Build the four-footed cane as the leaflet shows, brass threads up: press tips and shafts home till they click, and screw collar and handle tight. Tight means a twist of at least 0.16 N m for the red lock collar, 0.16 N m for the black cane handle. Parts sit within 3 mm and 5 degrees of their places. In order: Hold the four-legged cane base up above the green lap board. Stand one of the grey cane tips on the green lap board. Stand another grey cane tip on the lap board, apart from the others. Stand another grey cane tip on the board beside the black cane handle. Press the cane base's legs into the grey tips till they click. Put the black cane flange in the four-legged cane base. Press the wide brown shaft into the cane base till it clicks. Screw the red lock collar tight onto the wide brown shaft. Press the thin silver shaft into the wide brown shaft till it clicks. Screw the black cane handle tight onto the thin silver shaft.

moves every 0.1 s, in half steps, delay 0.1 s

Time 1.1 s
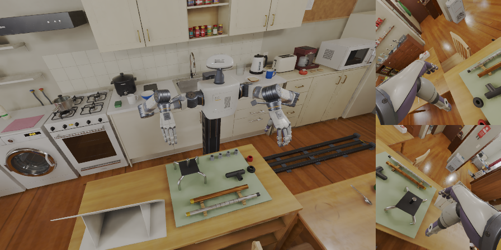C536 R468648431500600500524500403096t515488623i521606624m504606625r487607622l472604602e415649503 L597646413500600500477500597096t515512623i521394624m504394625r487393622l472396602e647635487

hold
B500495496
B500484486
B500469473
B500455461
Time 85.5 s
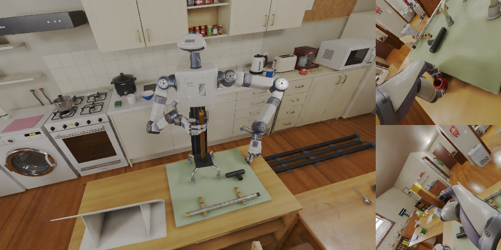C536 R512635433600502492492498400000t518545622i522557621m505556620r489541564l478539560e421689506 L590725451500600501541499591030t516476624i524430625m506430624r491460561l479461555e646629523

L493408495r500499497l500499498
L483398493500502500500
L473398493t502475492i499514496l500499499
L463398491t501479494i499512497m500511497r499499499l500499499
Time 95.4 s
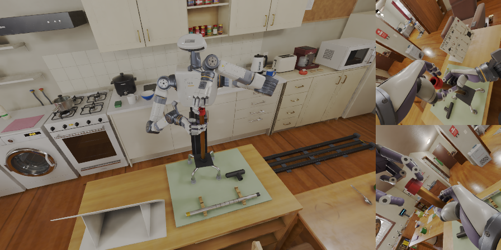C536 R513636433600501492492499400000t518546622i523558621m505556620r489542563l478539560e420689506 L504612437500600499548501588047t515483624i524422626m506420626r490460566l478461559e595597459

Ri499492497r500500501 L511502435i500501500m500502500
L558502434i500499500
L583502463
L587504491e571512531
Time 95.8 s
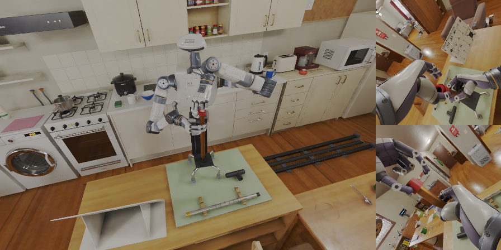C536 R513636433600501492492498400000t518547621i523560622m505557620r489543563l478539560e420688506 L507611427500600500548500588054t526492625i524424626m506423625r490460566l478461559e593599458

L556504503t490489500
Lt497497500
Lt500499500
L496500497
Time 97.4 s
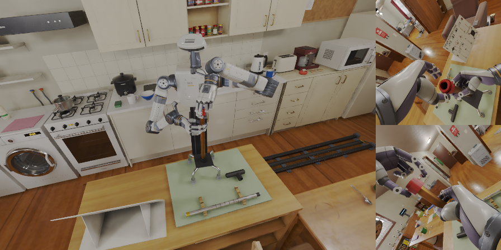C536 R513636433600501493493498400000t518547621i523559621m505556619r489543563l478539560e420688506 L512612426500600500547500588049t518488625i524424625m506423626r490460566l478461559e596600459

L491502564t498497500
L440500557t500499500
L411502535
L419502498i501510500
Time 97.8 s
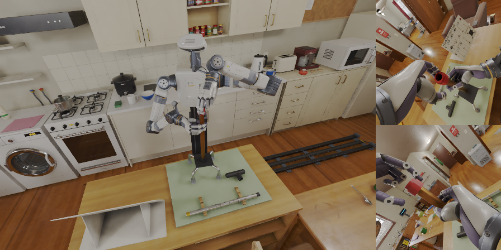C536 R513636434600501492492498400000t518545622i523557621m505555619r489543562l478539560e420689506 L510612436500600499546501589050t514483624i523417626m505419626r490460566l478461559e599598461

L451502460m501507499
Ri499492497m500492495 L509502434i500501500
Rr500500501 L558502434i500499500m500501500
L585502464t499500500
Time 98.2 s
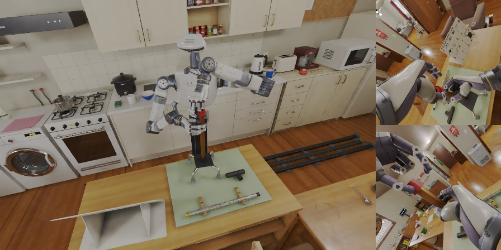C536 R513636433600501492492499400000t518546621i524558621m505556620r489543563l478539560e420689506 L503612429500600500548500588046t521485625i524424626m506424625r490460566l478461559e590597457

L586504497t490497500e571512531
L551504533t484494500
L496502562t494497500
L440500557t498499500
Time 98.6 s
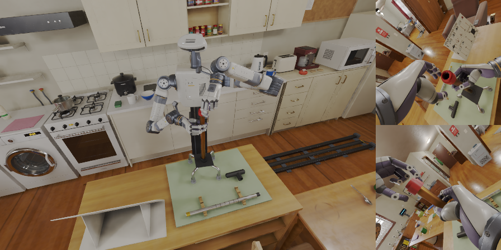C536 R513636433600501492492499400000t519547621i524558621m505555619r489544562l478539560e420688506 L516612431499600499547501588045t516484625i524423626m506424626r490460566l478461559e602600462

L407500535
L413504497i502510500
L450504466i501505500
Rm500492495 L512502462i500501500
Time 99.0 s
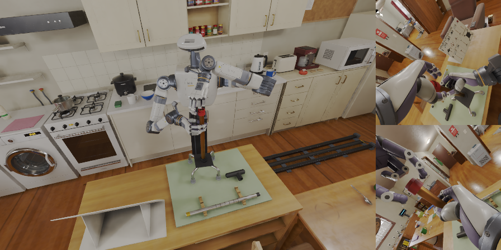C536 R513636433600501492492499400000t518546621i524558621m505555619r489544562l478539560e421689506 L501612435500600499547500588045t515483625i523423626m506423626r490460566l478461559e592597458

Rr500500501 L555502480
L550500494
L521500498
hold
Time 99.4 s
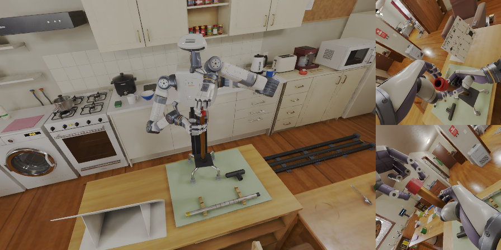C536 R513636433600501492492499400000t518546621i524558621m504555619r489544561l478539560e420689506 L509612432499600500548501588045t515483625i523424626m506423626r490460566l478461559e596599459

hold
hold
hold
L500500498500504500500t500489500i500511500m500511500
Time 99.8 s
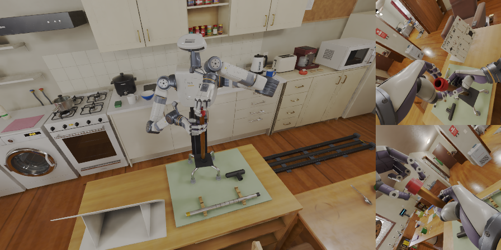C536 R513636433600501492492499400000t518546621i524558621m504555619r489544561l478539560e420689506 L509612432500600500548500588045t515483625i523423626m506423626r490460566l478461559e596599459

L499502496500508500500t501490499i500506499m500505499r500500499
L499502496502510500500t500496500m500504500r500500501
L499502496500510500500t500493498i500505499m500503499r499500500
L499502496500510500500t501477493i499513497m500512496r500500498l501499498e505498503
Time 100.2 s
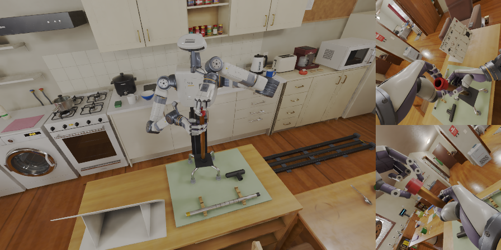C536 R513636433600501492492499400000t518546621i524558621m504555619r489544561l478539560e420689506 L509612432500600500552500585034t515478625i524429625m506429625r490460566l478461559e597600459

L499502496500508500500t503462486i498520495m499518493r500500497
L500500498500508500500t504458482i497521493m499519492l501499497
L500500498500512500500r500500497
L499500496500528500500i497521493r500500497l500500498
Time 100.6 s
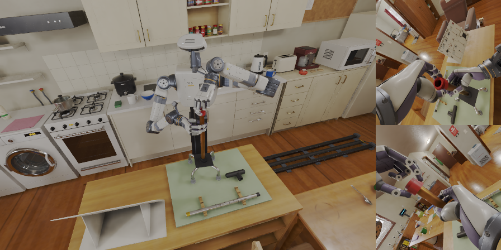C536 R513636433600501492492499400000t518546621i524558621m504555619r489544561l478539560e420689506 L509612432500600500558500582029t517476624i523431625m505432625r490460563l479460557e598600460

L499500496500542500500t502460483i498522493l500500498
L501500496500538500500t500460483r500500497l500500498
L498500498500528500500t497462484i498521493m501515493l500499498
L498500500500520500500t495466487i498519494m501513495r500499497l500499498
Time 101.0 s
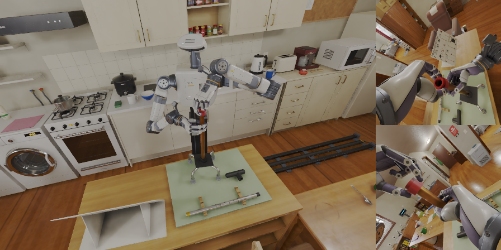C536 R513636433600501492492499400000t518546621i524558621m504555619r489544561l478539560e420689506 L509612431500600500575500566029t521476624i524431626m505433624r490460560l479460554e599603460

R498500498500500500500 L498500500500492500500t494466487r500499497l500499498
Ll500499498
Lt494466487r500499498l500499498
hold
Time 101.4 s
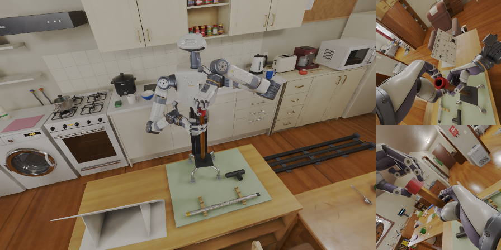C536 R513636433600502492492499400000t518547621i524558621m504555619r489544561l478539560e420688506 L509612431500600499574501568029t518476624i524430626m506433625r490459557l478458552e599603460

hold
Rt500511495i499496499m500496498r500500501 Lt498482495i499510497m500507497
Rt500501500i500499500m500499500r500500501 L500500498t501500500i500501500m500501500r500500501l500500501
R498502500t500498500i500502500m500502500 L500498498t501502500i500498500m500498500
Rt500496500i500504500m500504500 L498494500t501504500i500496500m500496500
R496502499t499483501i501513502m500513502r500499501 L498474500i500496500m500496500
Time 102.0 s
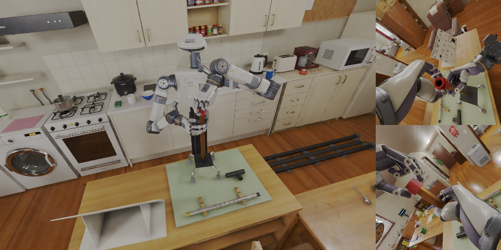C536 R513636433600501492492499400000t519544622i524559622m504556620r489544561l478539560e420689506 L509612431500600499574500567033t518478625i524429626m506432625r490458557l478458552e599603460

Rt497477502i501518503m500518504r501497503 L500454498
R494500501i500513503m502518504 L509436485500496500500t500502500i500501500
Rt498490501i499503501m502506503r501498503 L518432469502492500500t498500500r500500503l500501501
Ri499496501m502499502r500499501 L536460442502486498500t498499500r500501504l501503503
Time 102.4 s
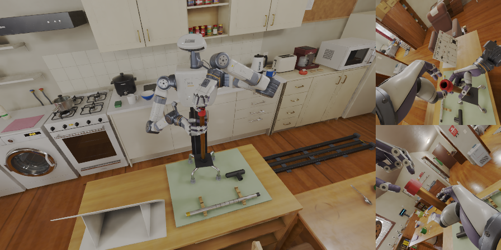C536 R512636433600501492492499400035t516524624i525576625m504573624r490542564l478539560e420688507 L509604430500600499573500568039t518481624i524426626m506428625r490458557l478458552e597598459

R496500499m501496501r500499501 L553498419502480498500t498498500l500501503
R480500500t499500500i500498500r500499501 L561522408502476498500r500502504l501502504
R461500500 L560530406502476500500t499499500r500502503l501502503e512512502
R446498504 L554538411502476500500r500501503l501502503e512514502
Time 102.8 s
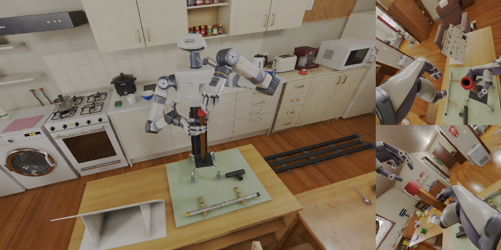C536 R510636433600501492492499400036t516521624i524572625m506572625r490540566l478539560e417688507 L519600415501600502564498577037t516480624i524427626m506428625r490460561l478460555e597597460

R442498505 L551548418502478498500l500500502
R442494507 L548558422500478498500r500499501
R444488505502500502500 L548566424500480498500r500499501l500499501
R452476505501500506500 L545574429502480498500r500499501l500500501
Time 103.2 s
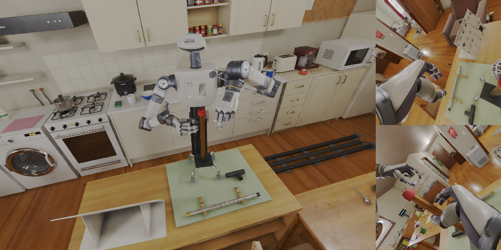C536 R498635434600501492492499400036t515521624i524572625m506572625r490540566l478539560e405683512 L530610397501600504550497586037t515479624i524427626m506428625r490461564l479461558e599601460

R456462506500500510500 L540580432502478498500r500500501
R462448507502500513500 L528588440502476500500
R468442506502498513500 L518594451502476500500e493534493
R470438506502498513500 L508602459502474498500e491536494
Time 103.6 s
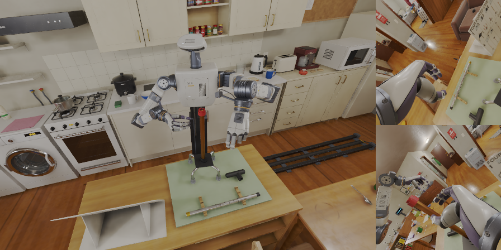C536 R489628435599507492492499400036t515521624i524572625m506572625r490540566l478539560e394674511 L538626383500600506536494593037t515479624i524427626m506428625r491460566l478461559e599608459

R472438507502500513500 L500604467500474498500e489540494
R472438507501500515500 L493608476500474498500e485546493
R473440505501500515500 L487606483502476498500e479544492
R473440505501500515500 L485608485502476498500e477544493
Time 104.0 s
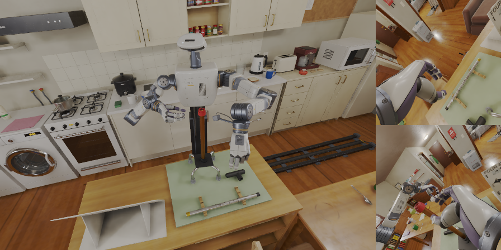C536 R483616437598517492492500400036t515521624i524572625m506572625r490540566l478539560e387661504 L538648376500600508518493598037t515479624i524427626m506428625r491460566l478461559e596617457

R470438506502500513500 L483608484502474498500e473542495
R472440507502500513500 L483610484502474498500
R474440507502500513500 L485606485502474500500
R476448506502498513500 L485608485502474500500
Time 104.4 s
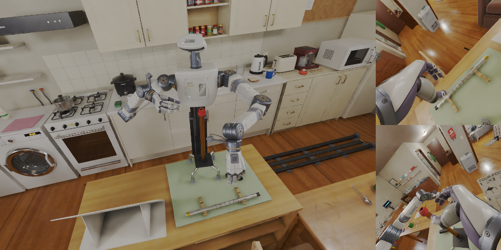C536 R477603438596527492492500400036t515521624i524572625m506572625r490540566l478539560e382649499 L535671373499599510500490600037t515479624i524427626m506428625r491460566l478461559e590626456

R483462503500498508500 L487608485502476498500
R490480500499500504500 L486608487502480498500
R496492501500500502500 L490608490502484498500e447540500
L493602495500490500500e456540504
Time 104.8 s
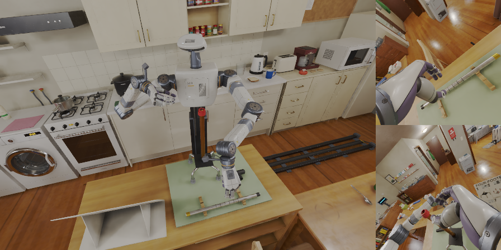C536 R473595439594533493492500400036t515521624i524572625m506572625r490540566l478539560e381641496 L532694370498599512483488598037t515479624i524427626m506428625r491460566l478461559e579636455

L496594497498494500500e462538507
L500578500e468532506
L500558500
L500542500
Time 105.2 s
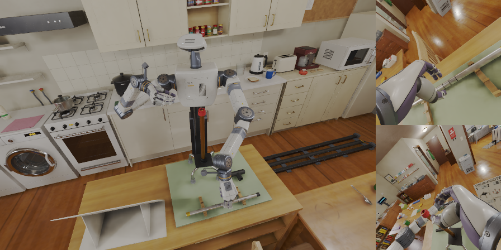C536 R473595439594533493493500400036t515521624i524572625m506572625r490540566l478539560e381641495 L531714369497599512478487597037t515479624i524427626m506428625r491460566l478461559e570644456

L500536500
L500520500
hold
hold
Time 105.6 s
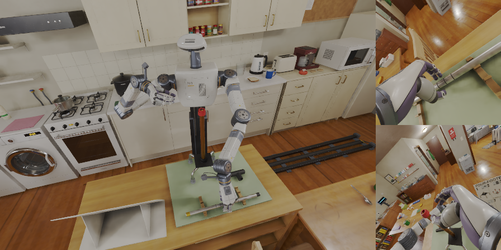C536 R473595439594533493493500400036t515521624i524572625m506572625r490540566l478539560e381641495 L531721369497599512478488597037t515479624i524427626m506428625r491460566l478461559e567647457

hold
hold
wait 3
Lt501485500i498508501m498508502
Lt503474496i498516496m498516494
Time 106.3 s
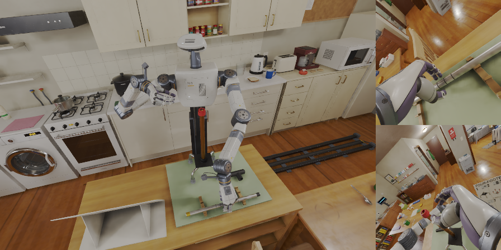C536 R473595439594533493493500400036t515521624i524572625m506572625r490540566l478539560e381641495 L531721369497599512478488597036t515479624i524428626m506428625r491460566l478461559e567647457

L500500502t503473495i498516495m499516493
Lt504472491i499516494m500516492
Lt504468488i498516494m501515492
Lt504466485i498516494m501515492
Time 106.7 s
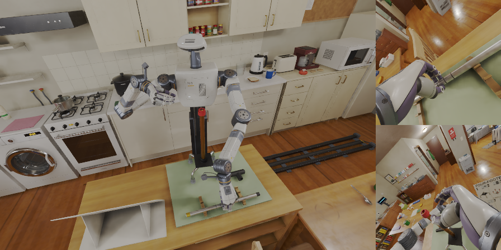C536 R473595439594533493493500400036t515521624i524572625m506572625r490540566l478539560e381641495 L531721369497599512478488597013t517466625i522438624m504438623r491460566l478461559e567647457

R500500500 Lt503465484
hold
hold
L500476500
L500454500
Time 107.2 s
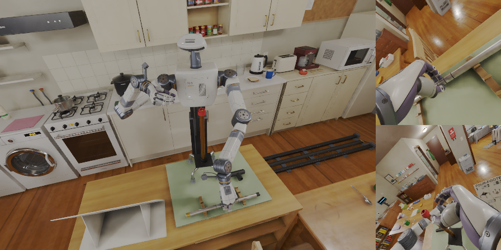C536 R473595439594533493493500400036t515521624i524572625m506572625r490540566l478539560e381641495 L531721369497599512478488597013t517466625i521438624m505438623r491460566l478461559e567647457

L500432500499500504500
L502422502498500508500
L501410504497500516500e560466498
L503400507495502524500
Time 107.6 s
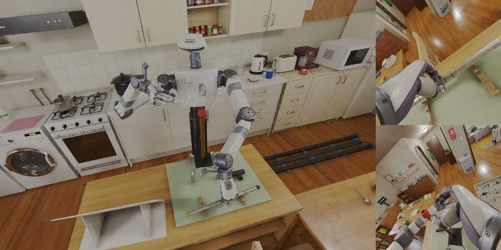C536 R473595439594533493493500400036t515521624i524572625m506572625r490540566l478539560e381641495 L531709370495599511478488597012t518466625i521437624m505439622r491460566l478461559e575643456

L504394509494502529500
L502390511492502531500
L502390511491502533500
L502388509491502533500e556478517
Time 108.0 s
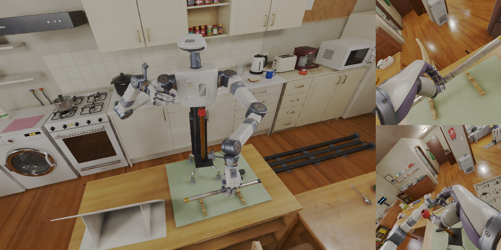C536 R473595439594533493493500400036t515521624i524572625m506572625r490540566l478539560e381641495 L530687371476597507482489598012t518466625i521437624m505439622r491460566l478461559e589637458

L502390509491504533500e550476516
L500392510491504533500e544478515
L502394511493502533500e538484516
L500392508493502533500e530486514
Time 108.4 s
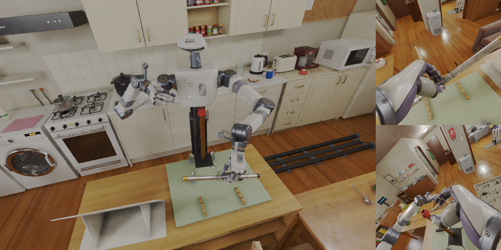C536 R473595439594533493493500400036t515521624i524572625m506572625r490540566l478539560e381641495 L530664373454589501486491599012t518466625i521437624m505439622r491460566l478461559e600633461

L500392508491502533500e528486514
L500394510491502533500e524486511
L500394510491502533500
L502392509491504533500
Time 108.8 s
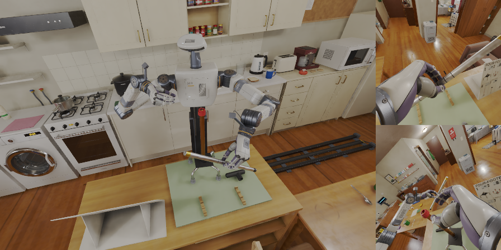C536 R473595439594533493493500400036t515521624i524572625m506572625r490540566l478539560e381641495 L529641375435576497489494599012t518466625i521437624m505439622r491460566l478461559e606630464

L500394508491504533500
L500394508491502533500
L500394510491502533500
L500394510491502533500e504488501
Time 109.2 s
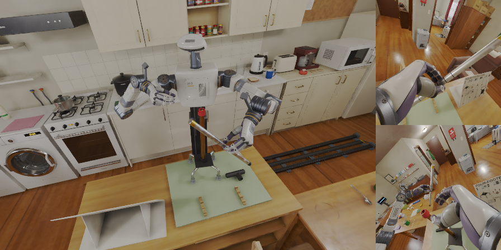C536 R473595439594533493493500400036t515521624i524572625m506572625r490540566l478539560e381641495 L529618376418558495492498600012t518466625i521437624m505439622r491460566l478461559e608628465

L498394510491502533500e500486498
L498396508491502533500e497484495
L498394508491502533500e491486492
L498394508491502533500
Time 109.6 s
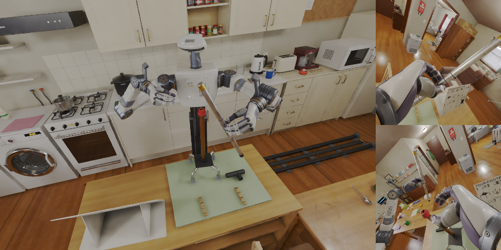C536 R473595439594533493493500400036t515521624i524572625m506572625r490540566l478539560e381641495 L528595378407536493494502600012t518466625i521437624m505439622r491460566l478461559e608625464

L496396511491502533500
L495396517491502533500
L490400529492502531500
L485408544493502527500
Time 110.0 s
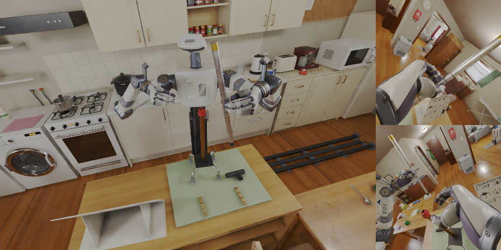C536 R473595439594533493493500400036t515521624i524572625m506572625r490540566l478539560e381641495 L527571381401513493494506600012t518466625i521437624m505439622r491460566l478461559e606623462

L477422565494502521500
L471436582495502515500e522486513
L467454593498500510500
L466470599499500506500
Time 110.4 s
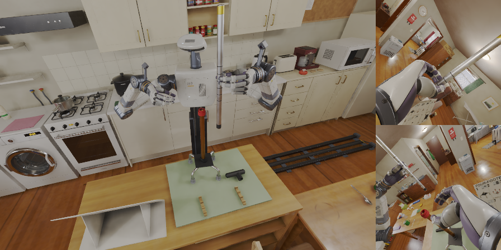C536 R473595439594533493493500400036t515521624i524572625m506572625r490540566l478539560e381641495 L523554393400497495494510599012t518465625i521437624m505439622r491460566l478461559e607620463

L463480603
L466484601
L466484599
L467488593
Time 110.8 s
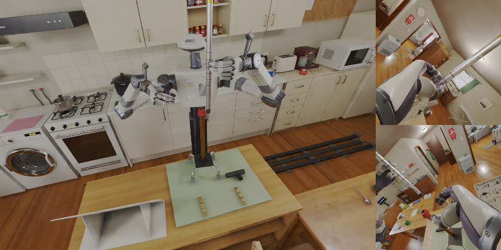C536 R473595439594533493493500400036t515521624i524572625m506572625r490540566l478539560e381641495 L516549414400494494494510599012t518465625i521437624m505439622r491460566l478461559e611618466

L473500574
L480512551
L491520527
L498522508e511508508
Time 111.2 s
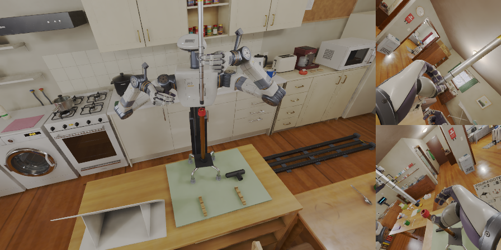C536 R473595440594533493493500400036t515521624i524572625m506572625r490540566l478539560e381641495 L510549431400494494494510599012t518466625i521437624m505439622r491460566l478461559e611617466

L500522500
L500520500
L500514500
hold
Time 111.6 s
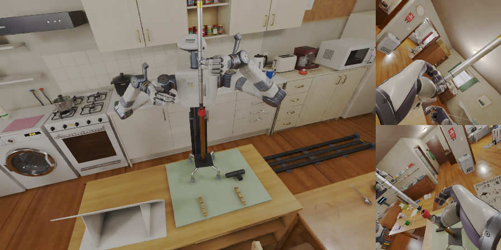C536 R473595439594533493493500400036t515521624i524572625m506572625r490540566l478539560e381641495 L510553432400494495494510599012t518465625i521437624m505439622r491460566l478461559e613619467

hold
hold
R505488495497500505500t500487500i500513500m500513500 L498506502500500498500
R508476491495498513500t500480500i500520500m500520500 L497512504502500498500
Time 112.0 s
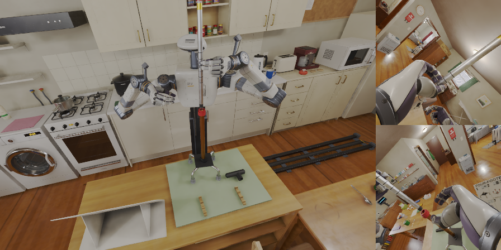C536 R473595439594534493493500400036t515521624i524572625m506572625r490540566l478539560e381641495 L510554432400494495494510599012t518465625i521437624m505439622r491460566l478461559e613620467

R513462486491496523500 L498516502502500498500
R518452483488494528500t500490500 L500516502
R520444482486494532500 L500516500
R522442482486494532500 L500516500
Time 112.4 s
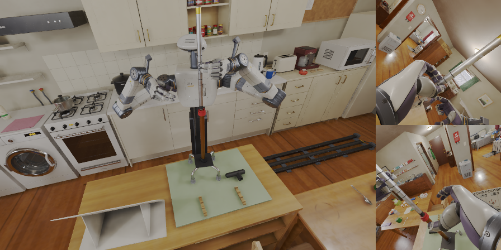C536 R476587436587548493497492400075t515502624i524591625m506592625r490540566l478539560e385633485 L510557432400496494494509599012t518466625i521437624m505439622r491460566l478461559e614621468

R522444482485494534500 L500516502
R520444482485494534500 L500518502
R520442482485494534500 L500528500
R522444482486494532500 L500538500
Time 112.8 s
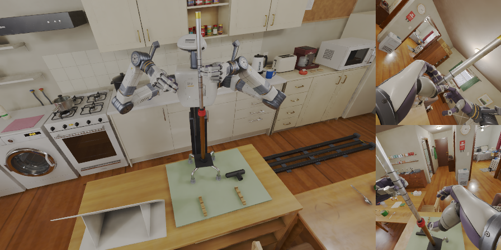C536 R480576432573568491504482402075t515502624i524592625m506592625r490540566l478539560e393617474 L510561432400496494494509599012t518466625i521437624m505439622r491460566l478461559e614623468

R522444482486494532500 L500546502
R522444482486494532500 L502550500
R522444484485494534500 L500554500
R524446484485494534500 L500552500e512530521
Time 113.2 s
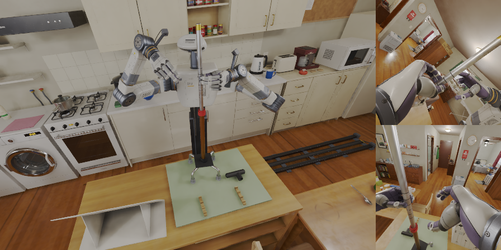C536 R483565428556582487515475404075t515502624i524592625m506592625r490540566l478539560e403601467 L510571432400495494494509599012t518466625i521437624m505439622r491460566l478461559e616630471

R524446482486494532500 L500548502
R522446482486494532500 L500540500
R522446482486494532500 L500530500
R522446484486494532500 L500520500
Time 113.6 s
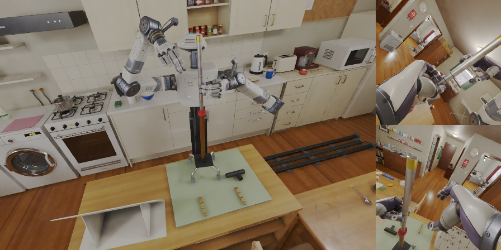C536 R487554424536591481526471408075t515502624i524592625m506592625r490540566l478539560e414585466 L510581432400495495494509599012t518466625i521437624m505439622r491460566l478461559e618637475

R519452485488494530500 L500510500
R516458489489496526500
R512470490490496518500 L498504500502500498500
R508480491493498513500
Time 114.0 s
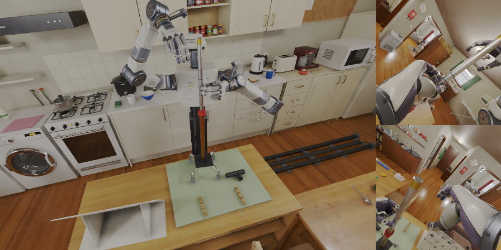C536 R491544421517595474536469412075t515502624i524592625m506592625r490540566l478539560e424573468 L510582432400495494494510599012t518465625i521437624m505439622r491460566l478461559e619639476

R503490495
R501498496498500502500
hold
R498500500500500500500
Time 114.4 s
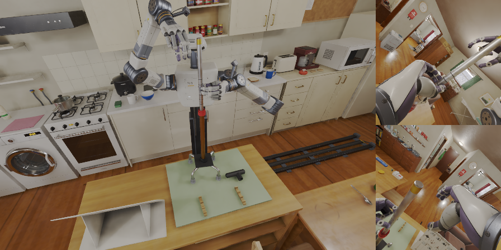C536 R491542420513595472538469413075t515502624i524592625m506592625r490540566l478539560e427569469 L510582432400496494494509599012t518465625i521437624m505439622r491460566l478461559e619639476

R500500500
R504500501
R519500508
R536500515
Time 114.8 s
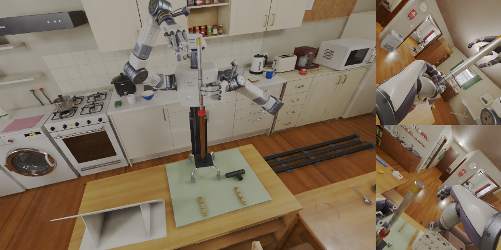C536 R492542420513595472538469413075t515502624i524592625m506592625r490540566l478539560e427569469 L510582432400496494494509599012t518465625i521437624m505439622r491460566l478461559e619639476

R550502524
R558502528
R558502528e530484504
R554506525e520480510
